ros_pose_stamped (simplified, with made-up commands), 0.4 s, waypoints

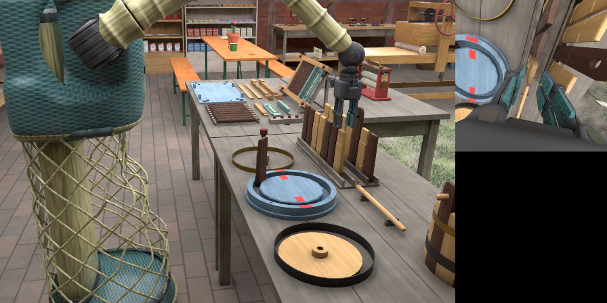R 895 -218 220, 0 -1 -100, 100 7 0, 34. Base. Camera 329 -1619 666, 10 93 -36, 99 -11 1
pose: {position: {x: 0.8946, y: -0.2182, z: 0.2200}, orientation: {x: 0.681, y: 0.732, z: -0.004, w: 0.002}}
gripper: {position: 0.0339}
base: {forward: 0.0000, left: 0.0000, turn_left: 0.000}

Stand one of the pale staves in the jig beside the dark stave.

pose: {position: {x: 0.8935, y: -0.2186, z: 0.1766}, orientation: {x: 0.681, y: 0.732, z: -0.004, w: 0.002}}
base: {forward: 0.0002, left: 0.0000, turn_left: 0.001}
